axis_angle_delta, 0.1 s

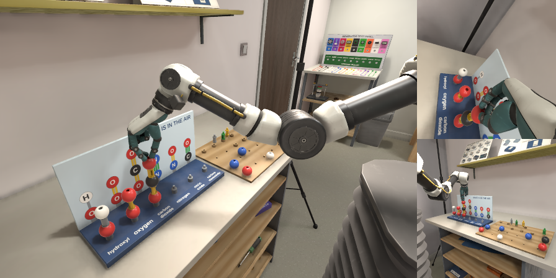R 670 -44 205, 1 0 -100, 84 54 1, 2, tips 15 36 124, 24 56 125, 6 51 123, -10 41 61, -22 40 55. Base. Camera 338 391 520, 29 -84 -46, -95 -32 -2

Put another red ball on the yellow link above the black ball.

position: -0.1 0.0 -0.3; rotation: 0.03 1.00 0.06 0.4; gripper: 0.0; thumb: 0.0 0.5 -0.1; index: -0.1 -0.4 -0.1; middle: 0.0 0.2 0.2; ring: 0.0 0.0 0.0; little: 0.0 0.0 0.0
base: 0.0 0.0 0.0
